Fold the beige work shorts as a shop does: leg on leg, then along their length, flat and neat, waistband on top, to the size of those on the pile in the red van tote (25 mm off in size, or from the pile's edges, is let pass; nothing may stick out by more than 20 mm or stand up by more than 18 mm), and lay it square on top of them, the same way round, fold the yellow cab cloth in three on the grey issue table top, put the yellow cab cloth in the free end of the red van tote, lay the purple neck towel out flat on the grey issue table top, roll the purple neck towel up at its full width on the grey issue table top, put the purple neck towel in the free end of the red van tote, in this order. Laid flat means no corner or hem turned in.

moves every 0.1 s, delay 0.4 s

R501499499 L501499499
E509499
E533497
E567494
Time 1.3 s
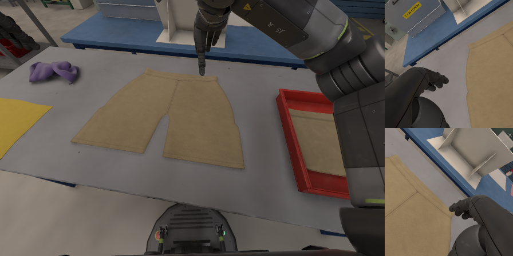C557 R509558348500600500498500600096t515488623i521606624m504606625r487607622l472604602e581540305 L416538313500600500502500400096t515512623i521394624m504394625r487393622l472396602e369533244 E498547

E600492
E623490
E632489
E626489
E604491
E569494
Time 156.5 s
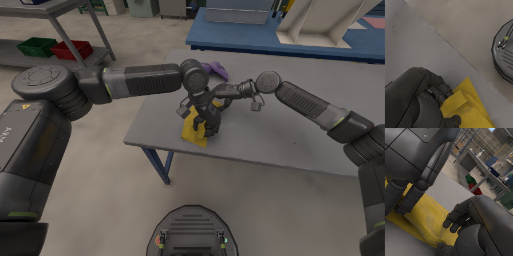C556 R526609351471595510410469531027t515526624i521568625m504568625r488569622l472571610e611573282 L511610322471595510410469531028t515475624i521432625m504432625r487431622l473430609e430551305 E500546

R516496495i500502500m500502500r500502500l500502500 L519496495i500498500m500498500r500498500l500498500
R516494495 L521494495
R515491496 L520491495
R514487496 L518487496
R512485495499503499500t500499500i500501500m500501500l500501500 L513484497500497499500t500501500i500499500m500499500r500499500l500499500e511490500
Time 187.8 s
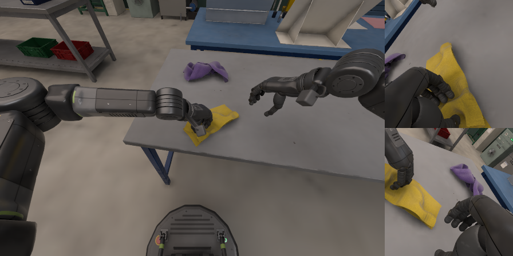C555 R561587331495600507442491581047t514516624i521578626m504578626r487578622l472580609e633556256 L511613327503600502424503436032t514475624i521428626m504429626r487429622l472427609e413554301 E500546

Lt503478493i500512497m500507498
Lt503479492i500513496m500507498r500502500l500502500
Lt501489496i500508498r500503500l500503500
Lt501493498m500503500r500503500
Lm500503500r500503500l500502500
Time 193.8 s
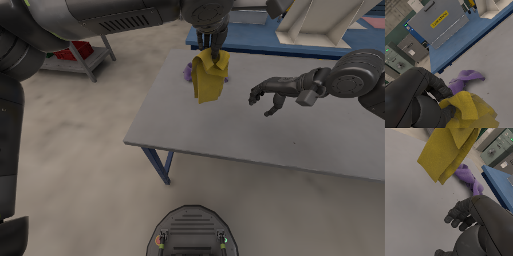C555 R560588331495600507442491581047t514516624i521578626m504578626r487578622l472580609e633556256 L516547347505596527482527405001t514455621i521439626m504440625r488445622l472445609e431519299 E500546

L490490501502495500500
hold
L498499499500499500500
hold
hold
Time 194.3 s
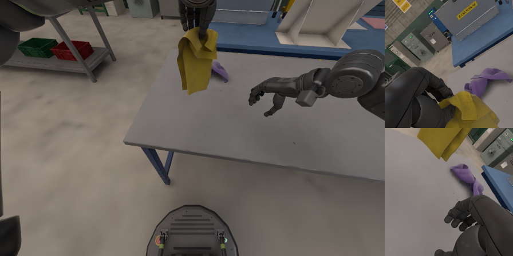C555 R560588331495600507442491581047t514516624i521578626m504578626r487578622l472580609e633556256 L508538349500595531499531405000t514455621i521439626m504440625r488446622l472445609e430513296 E500546

hold
hold
hold
hold
hold
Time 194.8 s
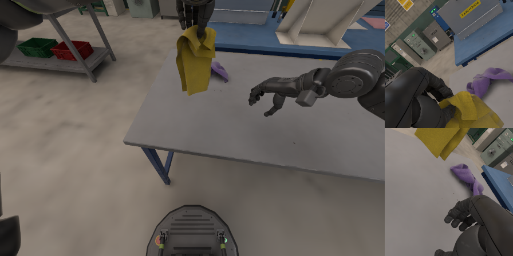C555 R560588331495600507442491581047t514516624i521578626m504578626r487578622l472580609e633556256 L507538349500595531500531405000t514455621i521439626m504440625r488446622l472445609e430513296 E500546

hold
hold
hold
hold
hold
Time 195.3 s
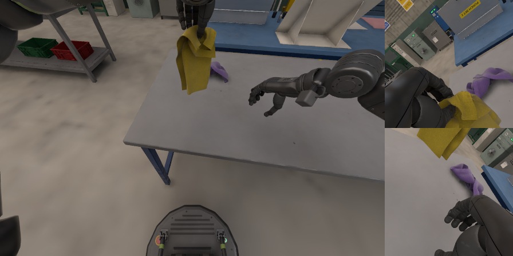C555 R560588331495600507442491581047t514516624i521578626m504578626r487578622l472580609e633556256 L508538349500595531500531405000t514455621i521439626m504440625r488446622l472445609e430513296 E500546

hold
hold
hold
B500497500
B499492499
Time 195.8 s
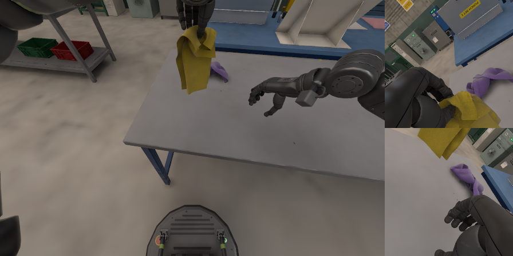C555 R560588331495600507442491581047t514516624i521578626m504578626r487578622l472580609e633556256 L508538349500595531500531405000t514455621i521439626m504440625r488446622l472445609e430513296 E500546

B499486499
B499481499
B499476498
L501499499 B498472498
B497468498
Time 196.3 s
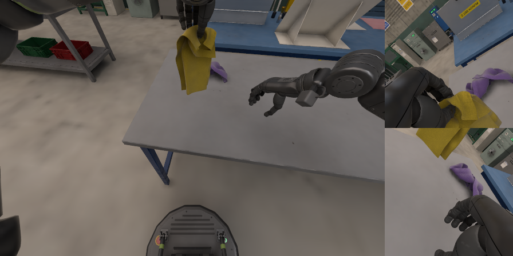C555 R561588331495600507442491581047t514516624i521578626m504578626r487578622l472580609e634556255 L508538349500595531500531405000t514455621i521439626m504440625r488446622l472445609e431513296 E500546

B497464498
B497459497
B497455496
B496451496
B496449496
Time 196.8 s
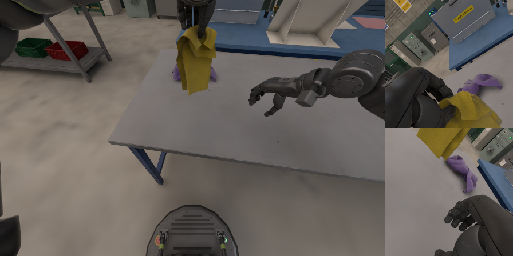C555 R561588331495600507442491581047t514516624i521578626m504578626r487578622l472580609e633556255 L508538349500595531500531405000t514455621i521439626m504440625r488446622l472445609e431513296 E500546

B496445496
B496442495
B495440495
B495437495
B495435496
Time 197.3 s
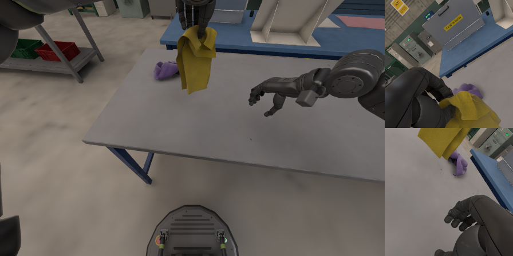C555 R561588331495600507442491581047t514516624i521578626m504578626r487578622l472580609e633556256 L508538349500595531500531405000t514455621i521439626m504440625r488446622l472445609e431513296 E500546

B495434496
B495433495
B495431495
B494431495
B494431495
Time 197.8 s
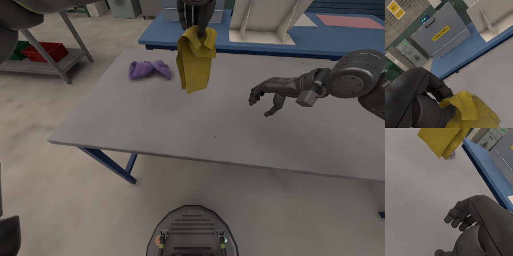C555 R561588331495600507442491581047t514516624i521578626m504578626r487578622l472580609e633556255 L508538349500595531500531405000t514455621i521439626m504440625r488446622l472445609e430513296 E500546

B495431494
B495432495
B495433495
B495434495
B495435495
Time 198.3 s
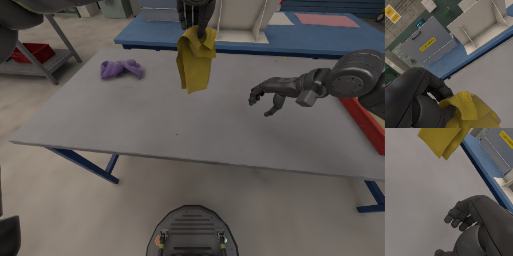C555 R560588331495600507442491581047t514516624i521578626m504578626r487578622l472580609e633556256 L508538349500595531500531405000t514455621i521439626m504440625r488446622l472445609e430513296 E500546

B495438495
B495439495
B496442496
B496445497
B496449496
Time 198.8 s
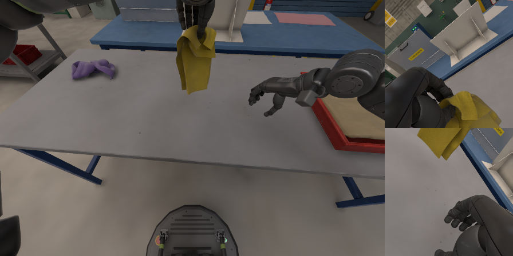C555 R560588331495600507442491581047t514516624i521578626m504578626r487578622l472580609e632556256 L508538349500595531500531405000t514455621i521439626m504440625r488446622l472445609e430513296 E500546

B496452496
B497456497
B497460497
B497464497
B498468497
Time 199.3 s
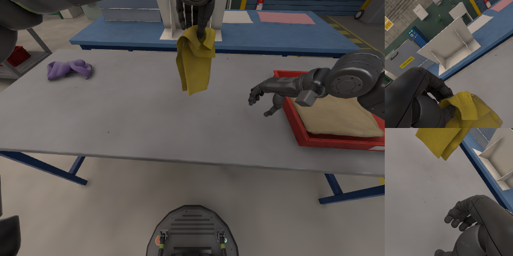C555 R560588331495600507442491581047t514516624i521578626m504578626r487578622l472580609e632556256 L507538349500595531500531405000t514455621i521439626m504440625r488446622l472445609e429513296 E500546

B498473498
B498478499
B499483499
B499487499
B500492499
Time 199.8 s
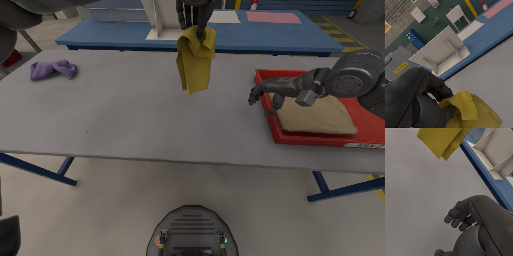C555 R560588331495600507442491581047t514516624i521578626m504578626r487578622l472580609e632556256 L507538349500595531500531405000t514455621i521439626m504440625r488446622l472445609e429513296 E500546

hold
B500497500
B500493500
B500488500
B500483499
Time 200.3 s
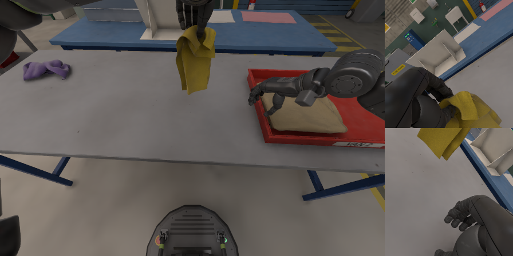C555 R560588331495600507442491581047t514516624i521578626m504578626r487578622l472580609e632556256 L507538349500595531500531405000t514455621i521439626m504440625r488446622l472445609e429513296 E500546

B500478499
B500472499
B500468499
B500464498
B500461498
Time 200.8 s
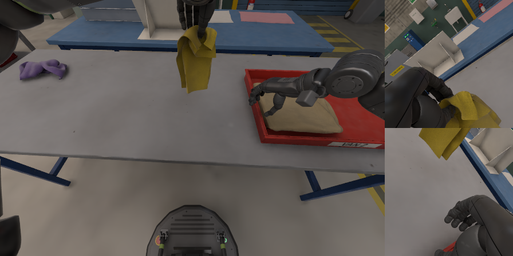C555 R561588331495600507442491581047t514516624i521578626m504578626r487578622l472580609e633556256 L508538349500595531500531405000t514455621i521439626m504440625r488446622l472445609e431513296 E500546

B500456498
B500453499
B500450498
B500446498
B500442498
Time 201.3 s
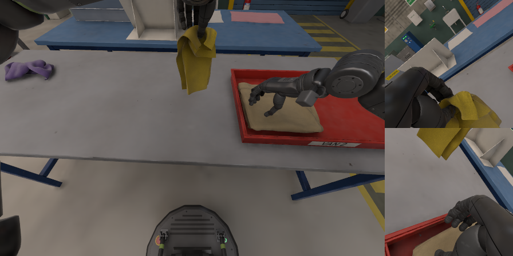C555 R561588331495600507442491581047t514516624i521578626m504578626r487578622l472580609e633556256 L508538349500595531500531405000t514455621i521439626m504440625r488446622l472445609e431513296 E500546

B500440498
B500439497
B500436497
B500434497
B500433498
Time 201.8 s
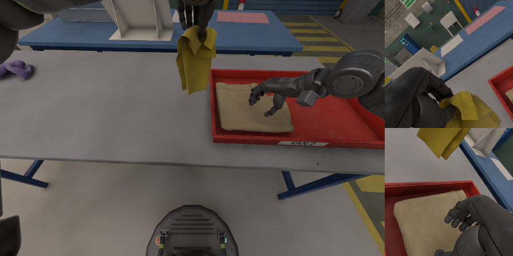C555 R561588331495600507442491581047t514516624i521578626m504578626r487578622l472580609e633556256 L508538349500595531500531405000t514455621i521439626m504440625r488446622l472445609e430513296 E500546

B500432498
B500431497
B500431497
B500432497
B500432497
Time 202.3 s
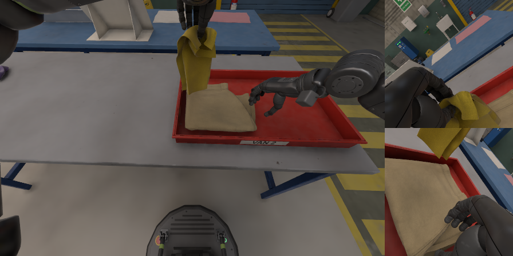C555 R561588331495600507442491581047t514516624i521578626m504578626r487578622l472580609e633556256 L508538349500595531500531405000t514455621i521439626m504440625r488446622l472445609e430513296 E500546

B500432497
B500433498
B500435498
B500437497
B500439497
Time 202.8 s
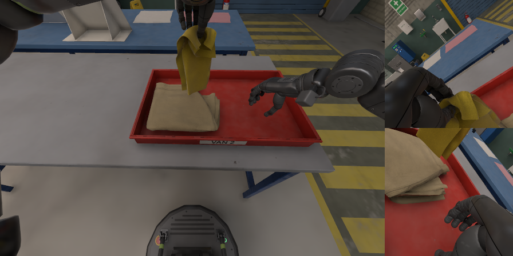C555 R560588331495600507442491581047t514516624i521578626m504578626r487578622l472580609e633556256 L508538349500595531500531405000t514455621i521439626m504440625r488446622l472445609e430513296 E500546

B500442498
B500445498
B500448498
B500452498
B500455498
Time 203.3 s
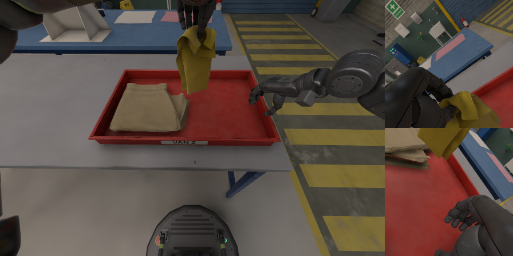C555 R560588331495600507442491581047t514516624i521578626m504578626r487578622l472580609e632556256 L507538349500595531500531405000t514455621i521439626m504440625r488446622l472445609e429513296 E500546

B500458498
B500462499
B500467499
B500472499
B500476499
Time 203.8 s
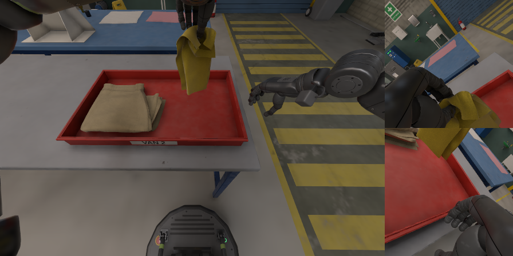C555 R560588331495600507442491581047t514516624i521578626m504578626r487578622l472580609e632556256 L507538349500595531500531405000t514455621i521439626m504440625r488446622l472445609e429513296 E500546

B500480499
B500485499
B500491500
B501496500
hold
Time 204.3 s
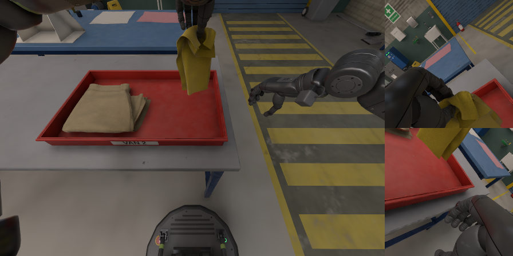C555 R560588331495600507442491581047t514516624i521578626m504578626r487578622l472580609e633556256 L507538349500595531500531405000t514455621i521439626m504440625r488446622l472445609e429513296 E500546

hold
hold
hold
hold
hold
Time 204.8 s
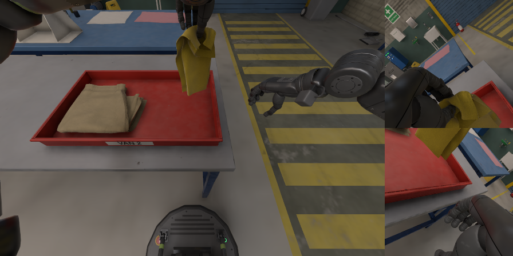C555 R560588331495600507442491581047t514516624i521578626m504578626r487578622l472580609e633556256 L507538349500595531500531405000t514455621i521439626m504440625r488446622l472445609e430513296 E500546

hold
hold
hold
hold
hold
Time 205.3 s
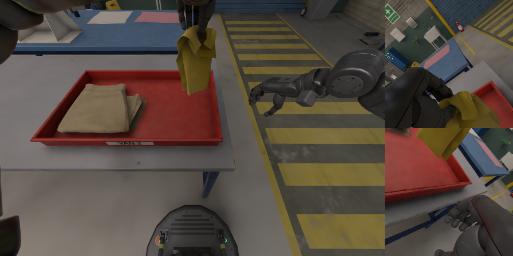C555 R560588331495600507442491581047t514516624i521578626m504578626r487578622l472580609e633556256 L508538349500595531500531405000t514455621i521439626m504440625r488446622l472445609e430513296 E500546

hold
hold
hold
hold
hold
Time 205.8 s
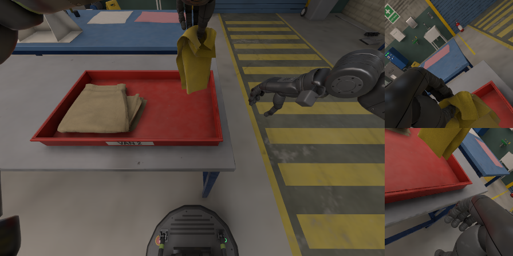C555 R560588331495600507442491581047t514516624i521578626m504578626r487578622l472580609e633556256 L508538349500595531500531405000t514455621i521439626m504440625r488446622l472445609e430513296 E500546

hold
hold
hold
hold
hold
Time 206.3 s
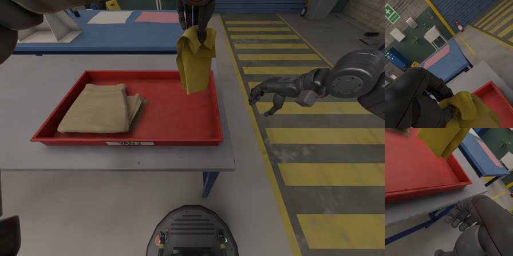C555 R560588331495600507442491581047t514516624i521578626m504578626r487578622l472580609e633556256 L508538349500595531500531405000t514455621i521439626m504440625r488446622l472445609e430513296 E500546

hold
hold
hold
hold
hold
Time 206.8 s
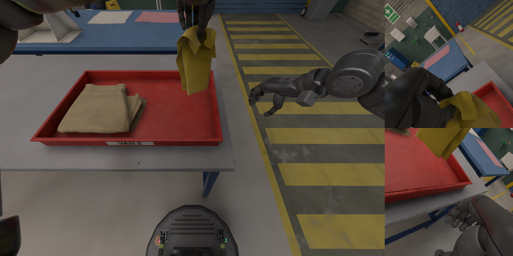C555 R560588331495600507442491581047t514516624i521578626m504578626r487578622l472580609e633556256 L508538349500595531500531405000t514455621i521439626m504440625r488446622l472445609e430513296 E500546

L499499508
L499499519
L499501532
L498502540
L498502542
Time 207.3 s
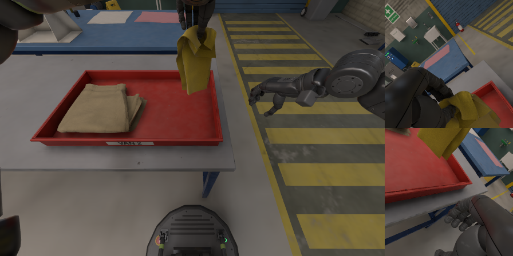C555 R560588331495600507442491581047t514516624i521578626m504578626r487578622l472580609e633556256 L508538350500595531500531405000t514455621i521439626m504440625r488446622l472445609e430513296 E500546

L498503541e514509506
L498504539e515507505
L498505537501501500500
L499505534
L499507532
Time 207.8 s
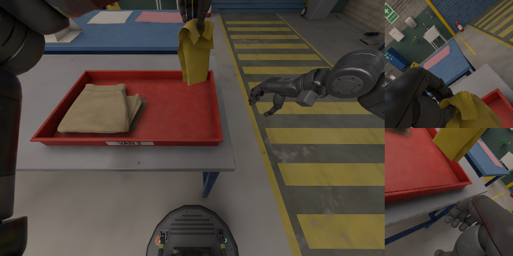C556 R560588331495600507442491581047t514516624i521578626m504578626r487578622l472580609e633556255 L508539368500595530500530405000t514455621i521439626m504440625r488446622l472445609e435518299 E500546

L499508530
L499509529
L499511527
L499514526
L499516523
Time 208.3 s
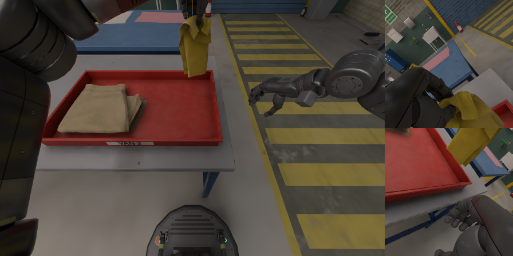C555 R560588331495600507442491581047t514516624i521578626m504578626r487578622l472580609e633556255 L508543385500595531499531405000t514455621i521439626m504440625r488446622l472445609e443522302 E500546

L499518519
L499517511
L499516505
L499516499e497506502
L499516497e496504502
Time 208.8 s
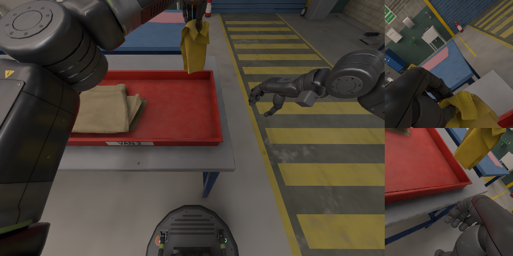C555 R560588331495600507442491581047t514516624i521578626m504578626r487578622l472580609e633556255 L508550397500595531499531405000t514455621i521439626m504440625r488446622l472445609e452529303 E500546

L499516496
L498515496
L498516493498500499500
L499515489497500499500
L499514484496500500500
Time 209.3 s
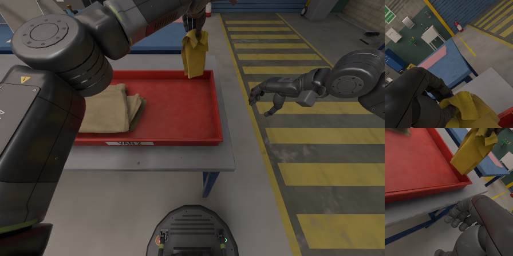C556 R560588331495600507442491581047t514516624i521578626m504578626r487578622l472580609e633556255 L508558398500595531499531405000t514455621i521439626m504440625r488446622l472445609e451532304 E500546

L499513481497500500500
L499513479496500500500
L498513479496500500500
L499514479495500500500
L499515480494500500500
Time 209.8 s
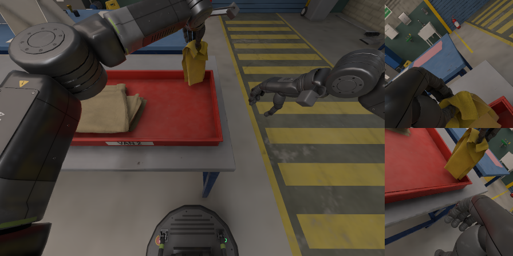C556 R560588331495600507442491581047t514516624i521578626m504578626r487578622l472580609e633556255 L508566393500596527499527404000t514455621i521439626m504440625r488446622l472445609e446534305 E500546

L499516479494500500500
L498516479494500500500e493501500
L499516477494500500500e493502500
L499516477494500500500e493504500
L499516477494500500500e493506500
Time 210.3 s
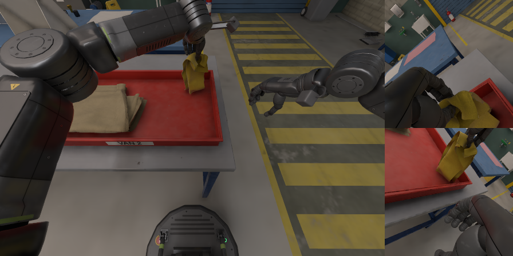C556 R560588331495600507442491581047t514516624i521578626m504578626r487578622l472580609e633556255 L508574383500598519499519402001t514455621i521439626m504441625r488446622l472445609e440537305 E500546

L499516478494500500500
L499515478494500500500
L499515478494500500500
L499513479493500500500
L499513480491500500500
